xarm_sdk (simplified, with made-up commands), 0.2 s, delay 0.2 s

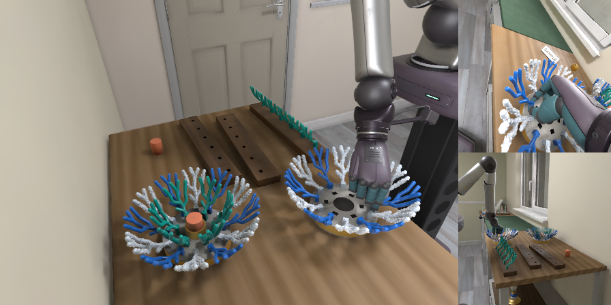R 386 198 41, -5 4 -100, 61 79 0, 0, tips 15 36 123, 16 57 125, 7 45 63, -10 43 56, -22 42 51. Base. Camera 810 531 508, -25 -78 -57, -94 34 -6
arm.set_servo_cartesian([386.4, 198.2, 40.7, 179.7, -3.6, 142.6])
arm.set_gripper_position(0)
arm.move_thumb(14.7, 35.8, 123.3)
arm.move_index(16.0, 56.5, 125.1)
arm.move_middle(6.8, 45.2, 62.7)
arm.move_ring(-9.9, 43.0, 55.8)
arm.move_little(-22.1, 42.2, 50.7)
base.move(0.0, 0.0, 0.0)

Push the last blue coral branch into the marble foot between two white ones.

arm.set_servo_cartesian([386.1, 197.9, 41.4, 180.0, -3.5, 142.6])
arm.set_gripper_position(36)
arm.move_thumb(14.7, 32.8, 123.3)
arm.move_index(16.0, 58.5, 125.1)
arm.move_middle(6.7, 45.3, 63.0)
arm.move_ring(-10.0, 42.4, 56.1)
arm.move_little(-21.7, 42.2, 50.6)
base.move(-0.2, 0.0, 0.0)
